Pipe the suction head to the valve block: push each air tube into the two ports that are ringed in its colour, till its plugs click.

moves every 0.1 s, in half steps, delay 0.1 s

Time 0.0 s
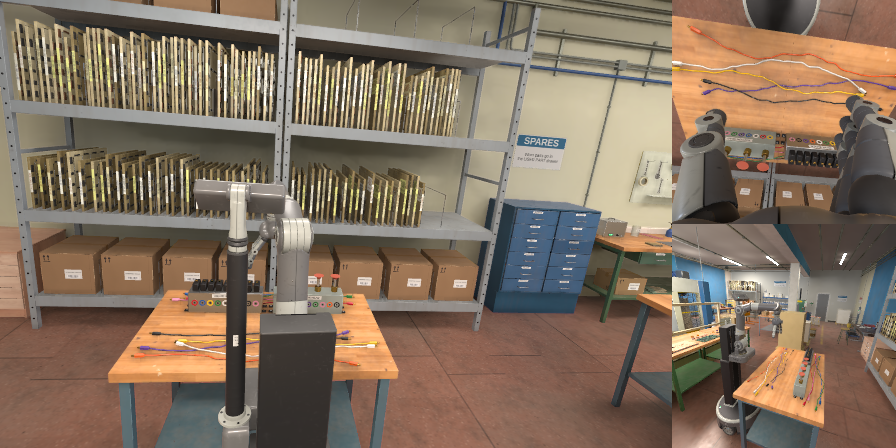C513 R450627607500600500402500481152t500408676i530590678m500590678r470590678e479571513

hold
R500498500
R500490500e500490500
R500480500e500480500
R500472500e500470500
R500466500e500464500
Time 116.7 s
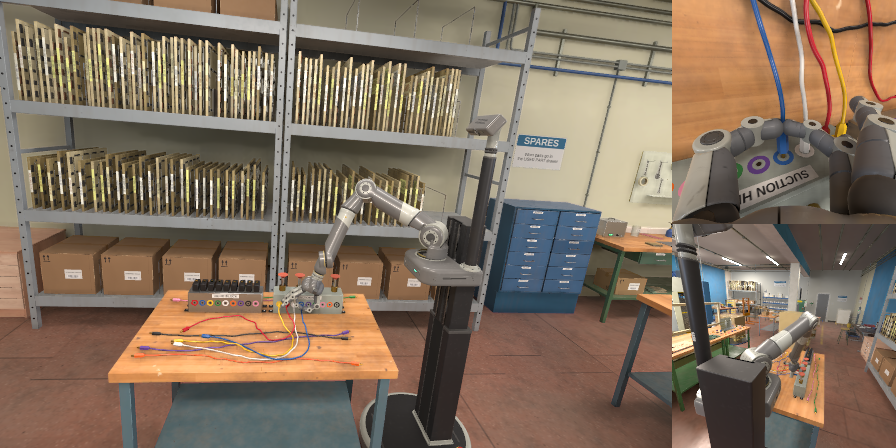C513 R478712674464592488407463494000t500487658i530594677m500508661r470595676e547564712

Re500500500
Re500500500
hold
R500498504502500500500
R500494510508496500500e500494492
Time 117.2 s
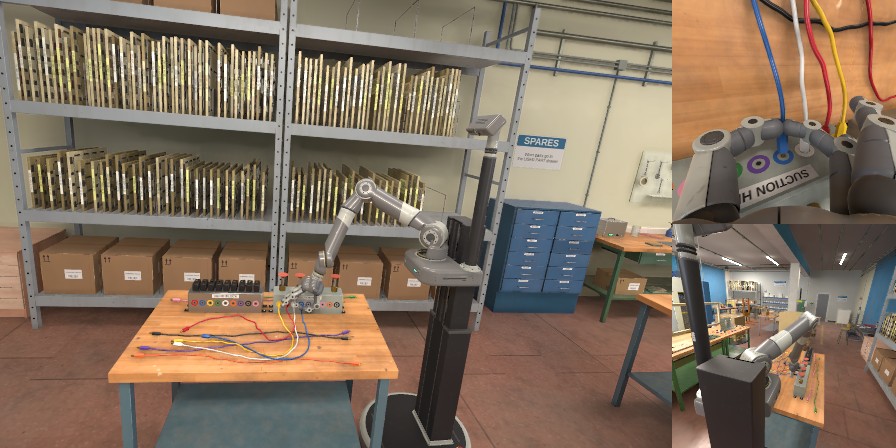C513 R478712674464592488407463494000t500487658i530594677m500508661r470595676e547564712

R498492516514492502500
R498494522512494502500
R497498526
R495500530
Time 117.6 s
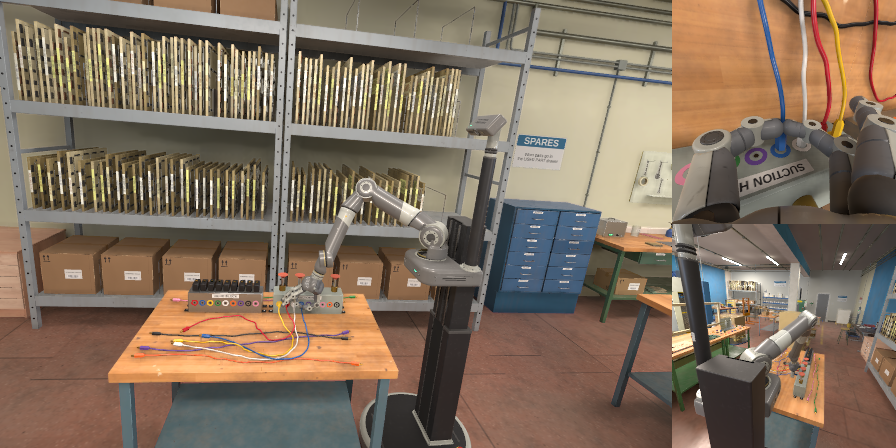C513 R478711676463593493408463488000t500487658i530594677m500508661r470595676e548563710

R493498534
R493498538
R495498540t500516490
R495498540
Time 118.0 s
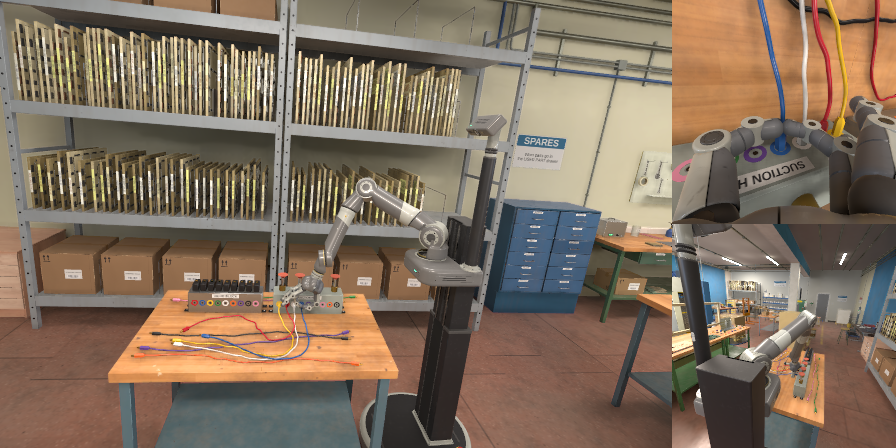C513 R478711677464593492408463488000t500487658i530594677m500507662r470595676e548563710

hold
R497498528m500475481
R500498516
R500498506e500500502
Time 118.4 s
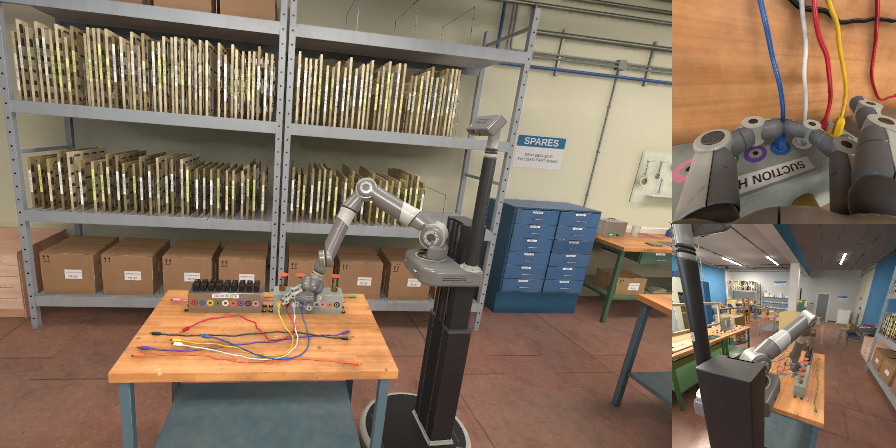C513 R478711677463593492408463488000t500487659i530594677m500508662r470595676e548563710

R500498500m500474481
R500498496502500500500
R502498494
Rt500516489
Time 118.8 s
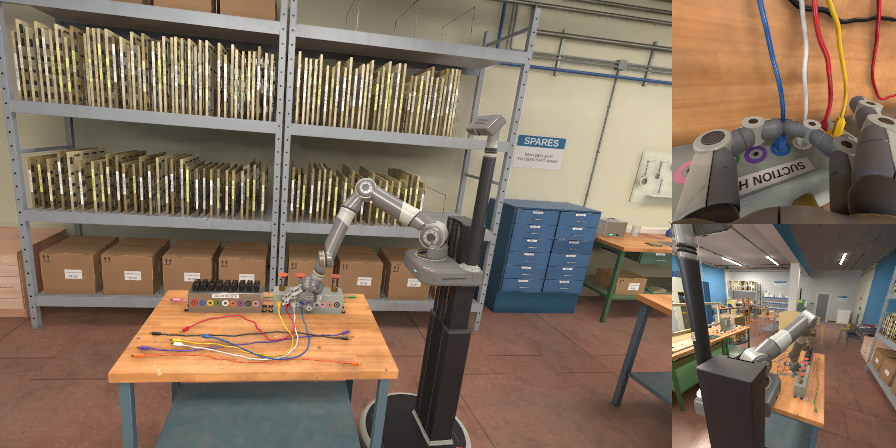C513 R478711676463593494408463488000t500487659i530594677m500508662r470595676e547563710

R500498496t500515490m500476482
Rt500516490m500475482
Rt500516489m500474481
Rm500475481
R500498498t500511492i500508496m500482486r500507496
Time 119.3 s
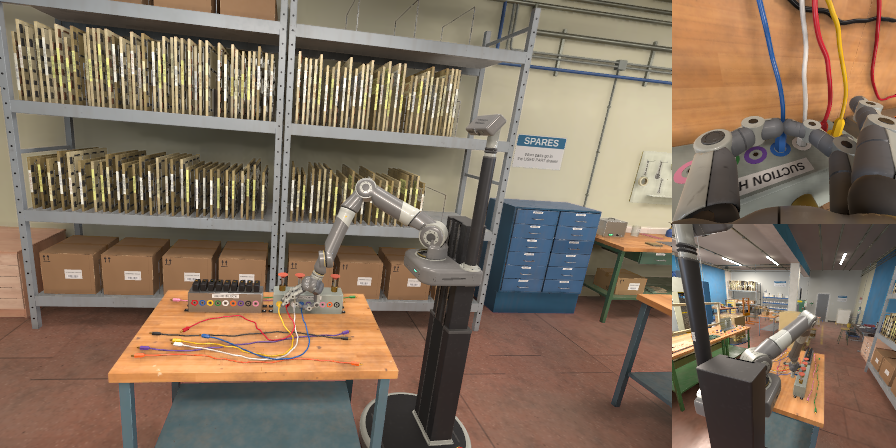C513 R478711676463593494408463488000t500487659i530594677m500508662r470595676e547563709

R500498502t500500497i500519490m500498494r500520489
R500498502t500493499i500521487m500509498r500522487
R502494502t500492499i500516489m500511498r500516489
R510480494t500492500i500511491m500511501r500513490
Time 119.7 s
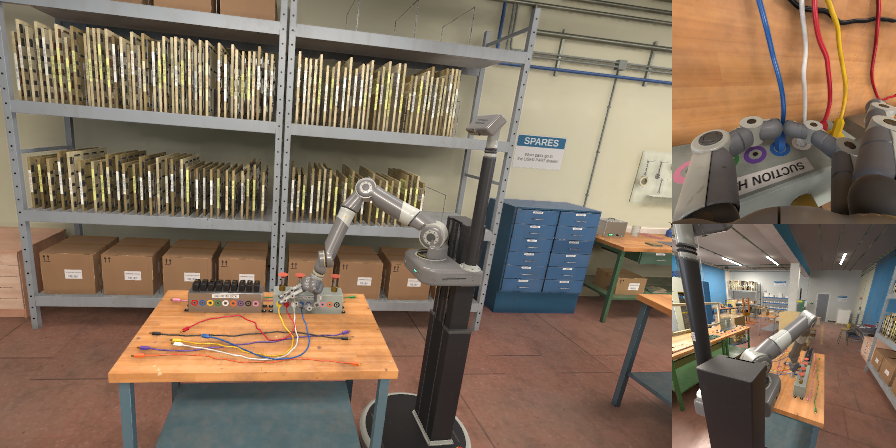C513 R478711676463593494408463488003t500484658i530613667m500511659r470614665e547563709

R518464484t500496500i500510492m500505500e516468494
R527456475500504498500e518460488
R535460473500508496500e518456478
R543474471502518494500
